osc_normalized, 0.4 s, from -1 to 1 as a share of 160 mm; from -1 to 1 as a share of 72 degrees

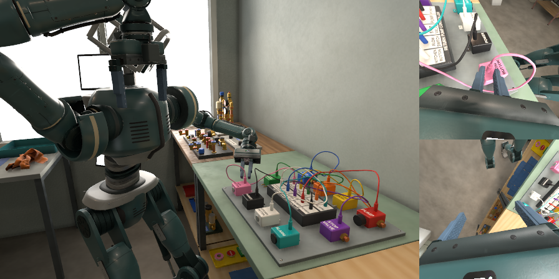R 300 -190 452, 0 0 -100, 0 100 0, 110. L 308 313 79, 27 -76 -59, -94 -33 -1, 19. Base. Camera 750 -601 519, -54 80 -27, 83 55 -3

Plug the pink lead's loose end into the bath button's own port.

[0.000, 0.000, 0.000, 0.000, 0.000, 0.000, -1.00, -0.085, 0.229, 0.412, -0.003, -0.005, 0.000, 0.29, 0.000, 0.000, 0.000]
